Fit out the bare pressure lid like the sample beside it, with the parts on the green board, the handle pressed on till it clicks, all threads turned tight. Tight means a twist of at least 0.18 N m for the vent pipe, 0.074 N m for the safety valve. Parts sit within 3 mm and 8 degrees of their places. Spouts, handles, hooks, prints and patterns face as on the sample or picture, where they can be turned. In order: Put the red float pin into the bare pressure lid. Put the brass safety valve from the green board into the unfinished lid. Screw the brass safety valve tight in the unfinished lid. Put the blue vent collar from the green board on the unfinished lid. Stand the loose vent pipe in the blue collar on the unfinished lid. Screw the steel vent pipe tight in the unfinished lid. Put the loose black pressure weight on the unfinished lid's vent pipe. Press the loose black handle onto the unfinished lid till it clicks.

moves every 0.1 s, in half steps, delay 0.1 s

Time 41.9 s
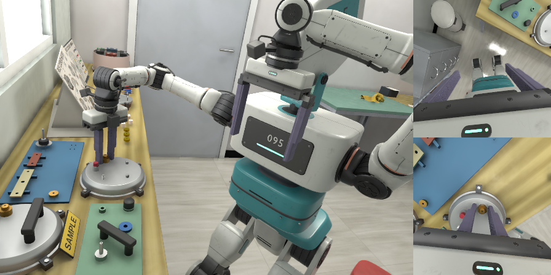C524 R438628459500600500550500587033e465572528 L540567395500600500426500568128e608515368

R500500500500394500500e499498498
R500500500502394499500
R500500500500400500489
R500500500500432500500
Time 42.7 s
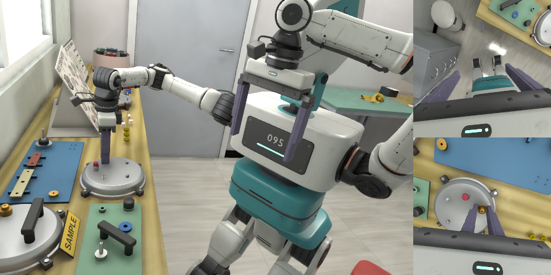C524 R438628459500600500473500596025e465572528 L540567395500600500426500568128e608514368

R500502500500608500495
R500502500500608500500
R500502500500608500500
R500502500500608500500
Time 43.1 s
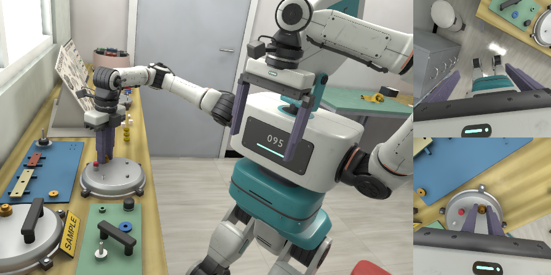C524 R438628459500600500551500586025e465572528 L540566395500600500426500568128e608515368

R500502500500608500500
R500502500500608500500
R500502500500610500500e499496498
R500502500500610500500
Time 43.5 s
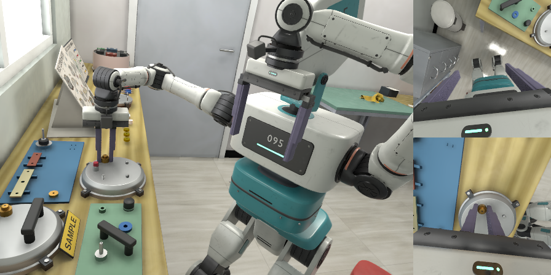C524 R438628459500600500597500522025e465572528 L540567395500600500426500568128e608515368

R500502500500608500500
R500502500500608500500
R500502500500608500500e503492501
R500502500500608500500
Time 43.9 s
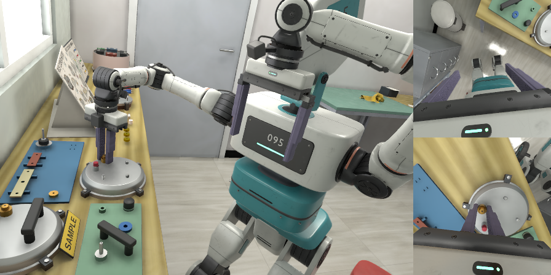C524 R438628459500600500583500444025e465572528 L540567395500600500426500568128e608514368

R500502500500608500500
R500502500500608500500
R500502500500608500500
R500502500500608500500
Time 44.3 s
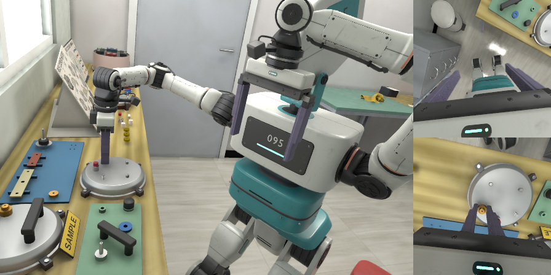C524 R438628459500600500517500402025e465571528 L540566395500600500426500568128e608515368

R500502500500608500500
R500502500500608500500e500498500
R500502500500608500500
R500502500500608500500
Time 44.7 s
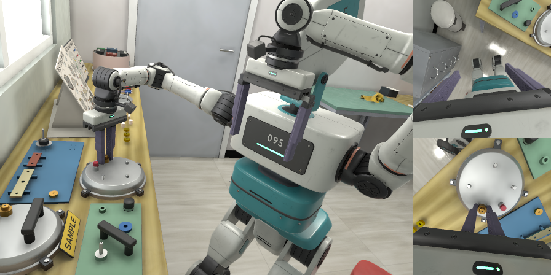C524 R438628459500600500441500419025e465571528 L540566395500600500426500568128e608514368

R500502500500610500500
R500502500500610500500e503494503
R500502500500600500510
R500502500500562500509
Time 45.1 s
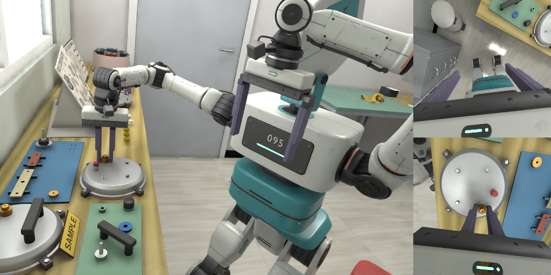C524 R438628459500600500401500487025e465571528 L540567395500600500426500568128e608515368

R500502500500522500500
hold
R500498500
R500498500500500500500
hold
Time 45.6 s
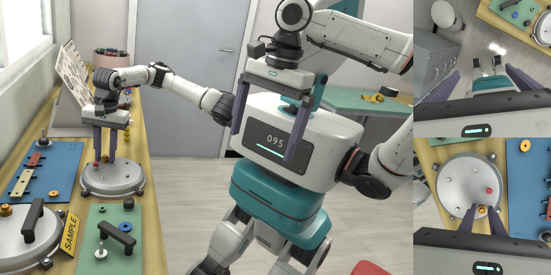C524 R438629459500600500400500506034e465571528 L540566395500600500426500568128e608515368

hold
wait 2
R500500500500456500500
R500500500500410500500
R500500500500394500500
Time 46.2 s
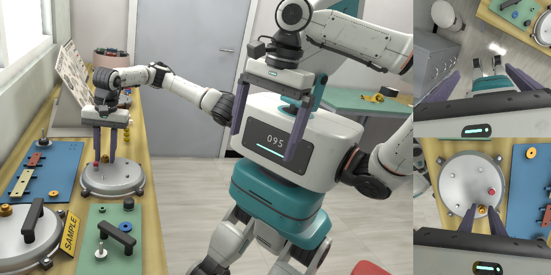C524 R438628459500600500401500484034e465571528 L540567395500600500426500568128e608515368

R500500500500394500500
R500500500500392500500e501498502
R500500500498392501500
R500500500498392501500
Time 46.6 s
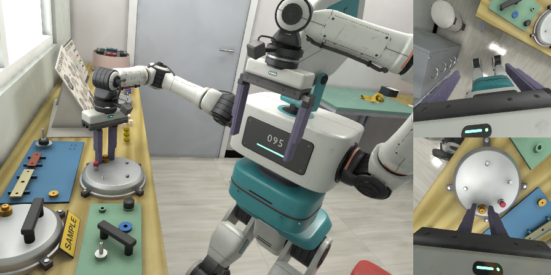C524 R438628459500600500443500418034e465571528 L540566395500600500426500568128e608515368

R500502500500392500500
R500500500500394500500
R500500500500394500500e502492499
R498500501500392500500
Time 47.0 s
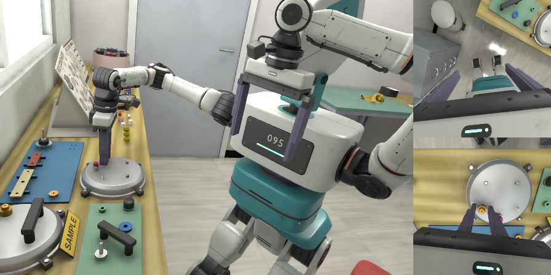C524 R438629459500600500520500402034e465572528 L540567395500600500426500568128e608515368

R498498501500392500500
R501500502500392500500
R500500500500394500500
R500500500500394500500
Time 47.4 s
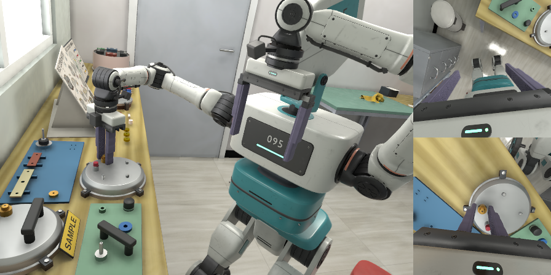C524 R438628459500600500584500446034e465571528 L540566395500600500426500568128e608515368

R500500500500392500500
R500500500500392500500e501498502
R500500500500392500500
R499500498500392500500
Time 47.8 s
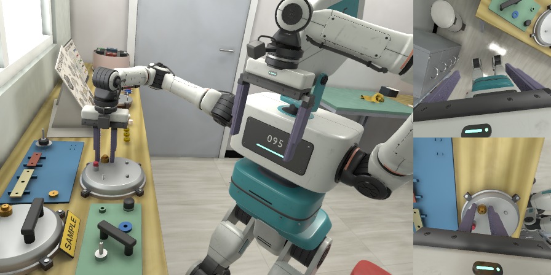C524 R438628459500600500597500524034e465572528 L540566395500600500426500568128e608515368

R500502500500394500500
R500500500500394500500
R500500500500392500500e500498500
R500500500500392500500
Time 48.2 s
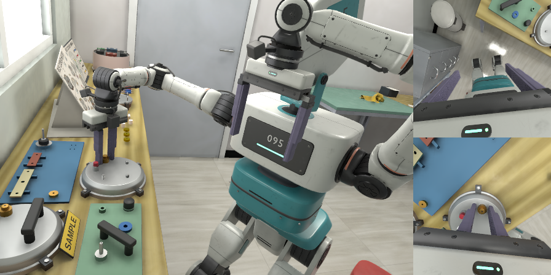C524 R438628459500600500551500586034e465572528 L540567395500600500426500568128e608515368

R500500500500394500500
R500500500500394500500
R500500500500398500467
R500500500500432500500
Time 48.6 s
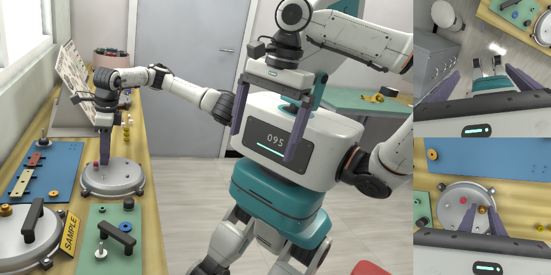C524 R438628459500600500474500596034e465572528 L540567395500600500426500568128e608514368

R500500500500478500500
R500500500500536500500e502492499
R500500500500584500500
R500500500500606500500
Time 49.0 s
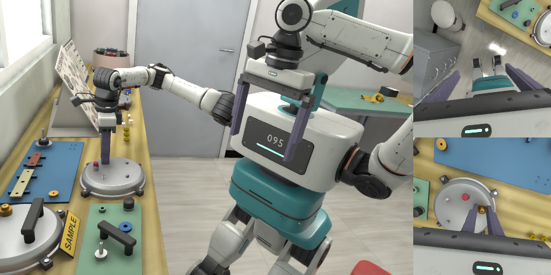C524 R438629459500600500474500596024e465572528 L540567395500600500426500568128e608515368

R500500500500608500500
R500500500500608500500
R500500500500610500500
R500500500500610500500e499496498
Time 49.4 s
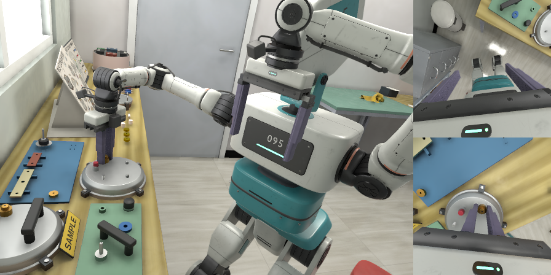C524 R438629459500600500552500586024e465572528 L540566395500600500426500568128e608515368

R500500500500608500500
R500500500500608500500
R500500500500608500500
R500500500500608500500e503492503
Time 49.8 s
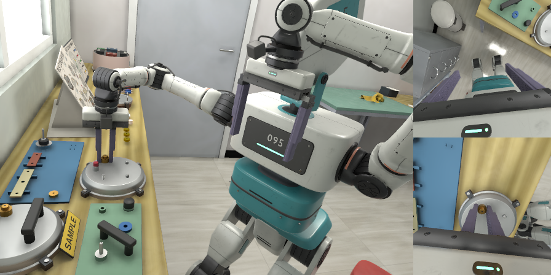C524 R438629459500600500598500521024e465572528 L540567395500600500426500568128e608514368

R500500500500610500500
R500500500500610500500
R500500500500608500500
R500500500500608500500
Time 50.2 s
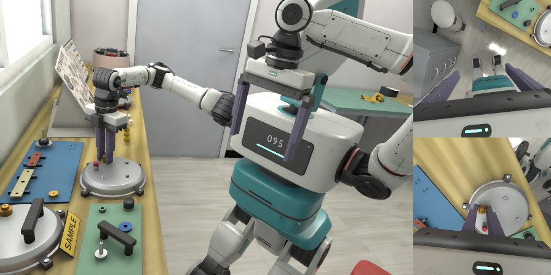C524 R438629459500600500582500443024e465571528 L540566395500600500426500568128e608515368

R500500500500610500500
R500500500500610500500
R500500500500608500500e500498500
R500500500500608500500
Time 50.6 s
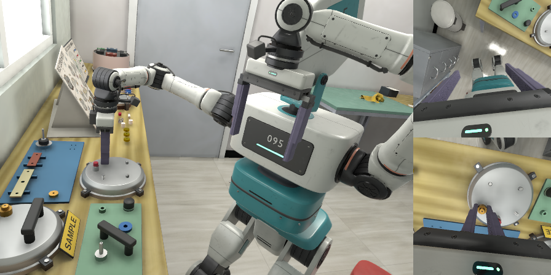C524 R438629459500600500515500401024e465572528 L540566395500600500426500568128e608515368

R500500500500608500500
R500500500500610500500e503494503
R500500500500610500500
R500500500500608500500
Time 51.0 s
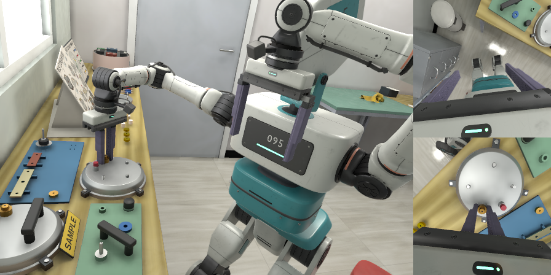C524 R438629459500600500438500421024e465571528 L540567395500600500426500568128e608515368

R500500500500606500500
R500500500500592500500
R500500500500576500500
R500500500500556500500
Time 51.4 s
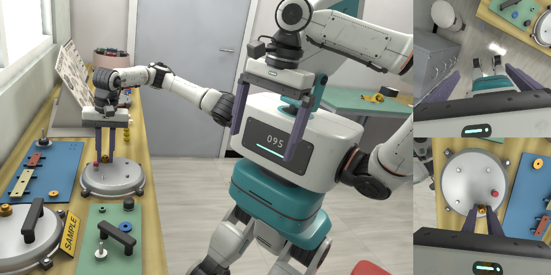C524 R438629459500600500402500482024e465571528 L540566395500600500426500568128e608515368

R500500500500538500500
R500500500500518500500
hold
R500500500500500500500
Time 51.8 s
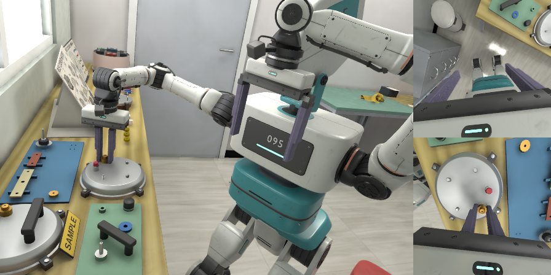C524 R438629459500600500400500506024e465571528 L540567395500600500426500568128e608515368

hold
R500500500500500500514
hold
hold
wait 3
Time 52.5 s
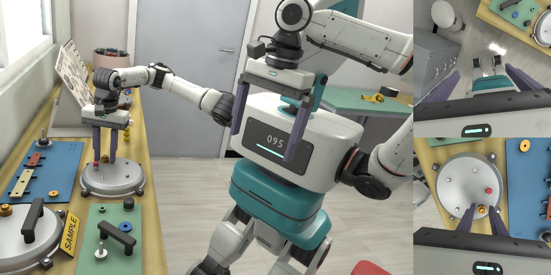C524 R438629459500600500400500506038e465571528 L540567395500600500426500568128e608515368

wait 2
R500500500500456500500
R500500500500410500500e499496498
R500500500500394500500
R500498500500394500500
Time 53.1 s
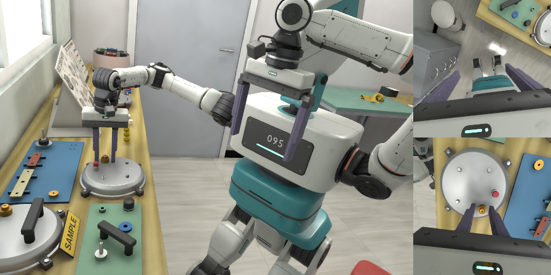C524 R438629459500600500407500464038e465571528 L540566395500600500426500568128e608515368

R501500502500392500500
R500500500500392500500
R500500500498392501500e503494501
R500500500498394501500
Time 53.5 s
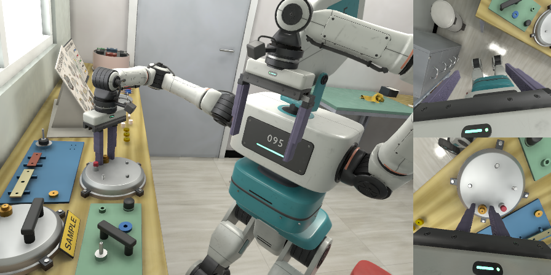C524 R438629459501600500461501408038e465572528 L540567395500600500426500568128e608515368

R500500500500394500500
R498502501500392500500
R498500501500392500500
R500500500500392500500
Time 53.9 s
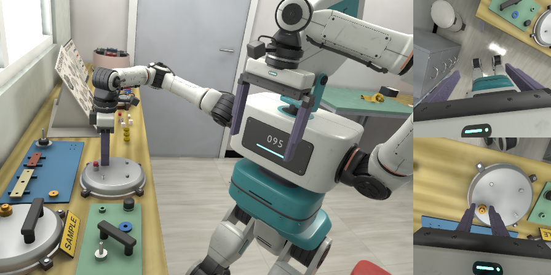C524 R438629459501600500539500408038e465571528 L540566395500600500426500568128e608515368

R500500500500392500500
R500500500498394501500e500498500
R500500500498394501500
R500500500500392500500
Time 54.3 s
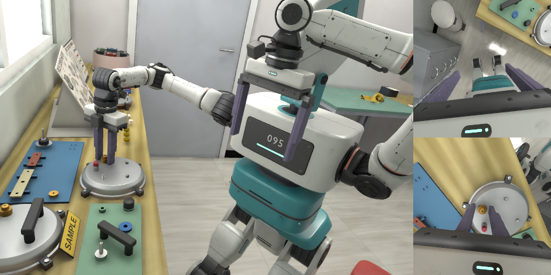C524 R438629459500600500593500464038e465571528 L540566395500600500426500568128e608515368

R500500500500392500500
R500500500500392500500
R500500500500394500500
R500500500500394500500e502492499
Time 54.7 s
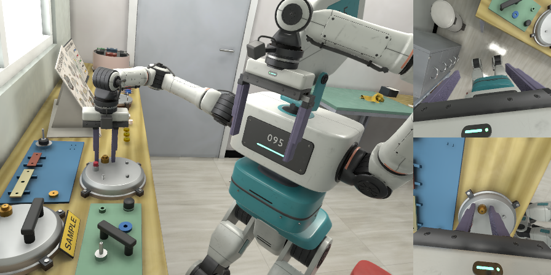C524 R438629459500600500591500543038e465572528 L540567395500600500426500568128e608514368

R500500500500392500500
R500498500500392500500
R500500500500392500500
R500500500500392500500
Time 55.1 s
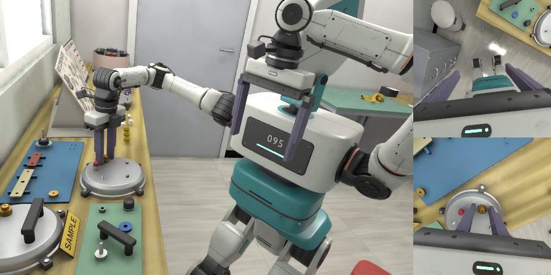C524 R438629459500600500532500595038e465571528 L540566395500600500426500568128e608515368

R500500500500394500500
R500500500500400500462
R500502500500432500500
R500500500500476500500
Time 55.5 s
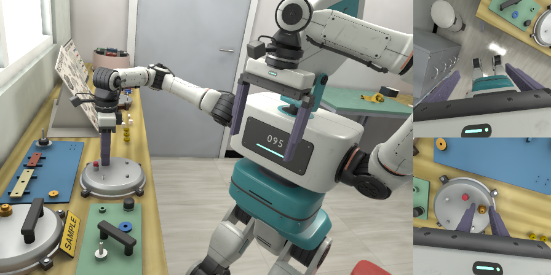C524 R438629459500600500459500591038e465572528 L540567395500600500426500568128e608515368

R500500500500536500500
R500500500500584500500e502490499
R500500500500606500500
R500500500500610500500
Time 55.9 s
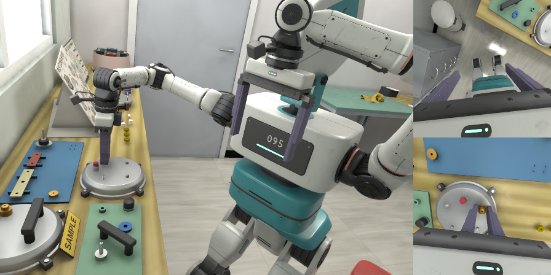C524 R438629459500600500493500600024e465572528 L540567395500600500426500568128e608515368

R500500500500610500500
R500500500500608500500
R500500500500608500500
R500500500500608500500
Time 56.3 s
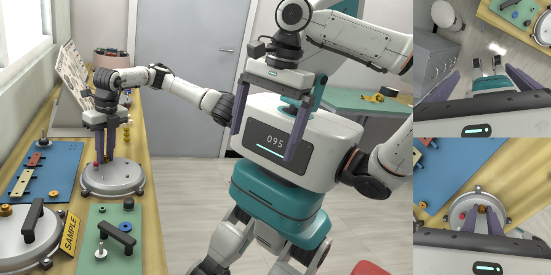C524 R438629459500600500568500573024e465572528 L540566395500600500426500568128e608515368

R500500500500610500500e499496498
R500500500500610500500
R500500500500608500500
R500500500500608500500
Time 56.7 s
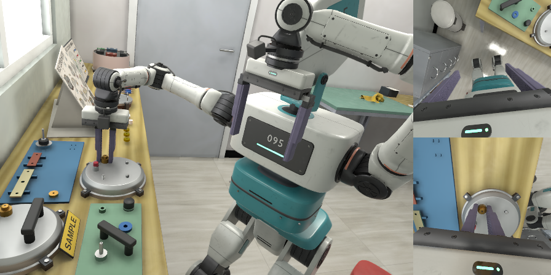C524 R438629459500600500600500500024e465572528 L540567395500600500426500568128e608515368

R500500500500608500500e499496498
R500500500500610500500
R500500500500610500500
R500500500500608500500
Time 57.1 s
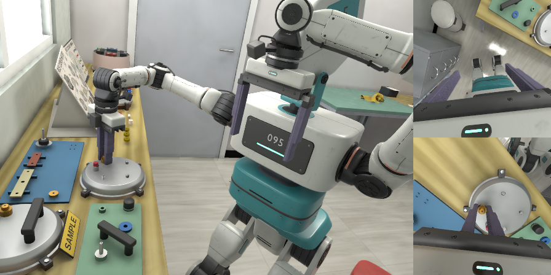C524 R438629459500600500569500427024e465571528 L540567395500600500426500568128e608514368

R500500500500608500500e503494503
R500500500500610500500
R500500500500610500500
R500500500500608500500
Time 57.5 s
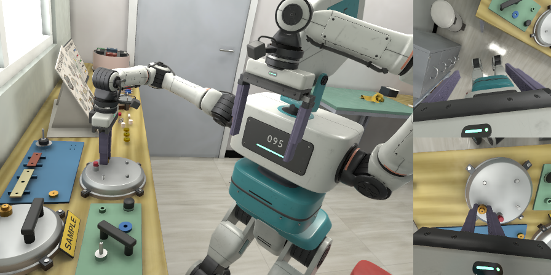C524 R438629459500600500494500400024e465571528 L540567395500600500426500568128e608515368

R500500500500608500500
R500500500500610500500
R500500500500610500500
R500500500500608500500e500496500
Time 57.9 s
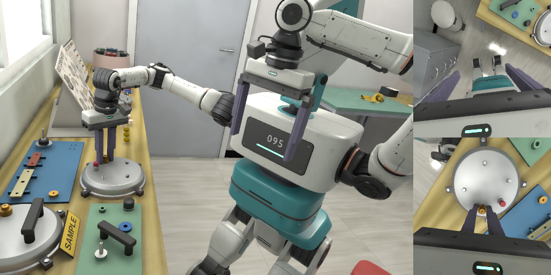C524 R438629459500600500425500434025e465571528 L540566395500600500426500568128e608515368

R500500500500596500500
R498500501500582500500
R500500500500562500500
R500500500500542500500
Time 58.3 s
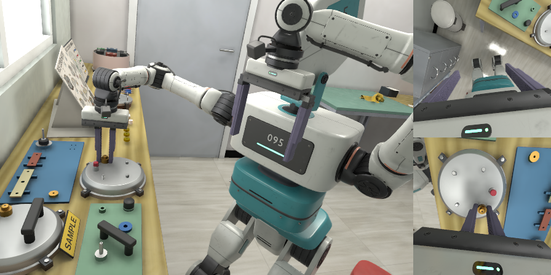C524 R438629459500600500400500492025e465571528 L540567395500600500426500568128e608514368

R500500500500522500500
hold
hold
R500500500500502500514
hold
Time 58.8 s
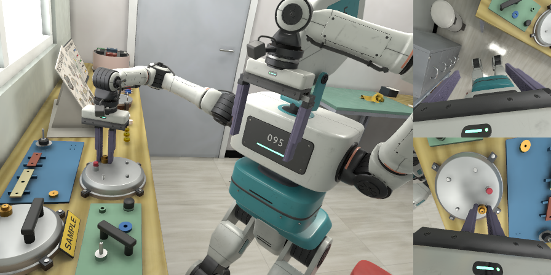C524 R438629459500600500400500506024e465571528 L540567395500600500426500568128e608514368

hold
hold
hold
hold
R500482500
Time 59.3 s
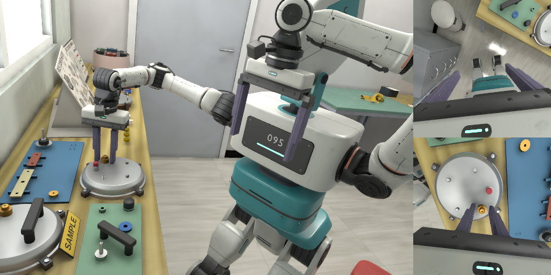C524 R438629459500600500400500506038e465571528 L540567395500600500426500568128e608514368

R500464494500498500510
R504450473500488500500e492466475
R509446453500476500500
R515458436500468500500
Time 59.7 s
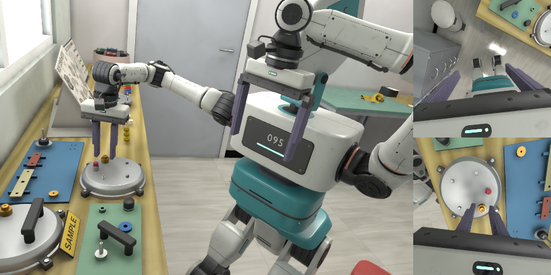C524 R438622456500600500400500503038e464568526 L540567395500600500426500568128e608515368

R524478424500464500500
R533494420500462500500
R540502422500462500500
R546508426498462501500e492474441
